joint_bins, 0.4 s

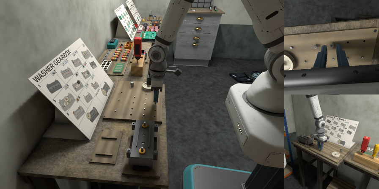R joints 11 36 125 0 19 -16, 473 -84 40, 0 0 -100, -8 100 0, 20. Torso joints 541. Base. Camera 429 581 517, 13 -81 -57, -99 -17 1

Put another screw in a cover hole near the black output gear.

128 129 128 128 127 128 46 128 128 128 128
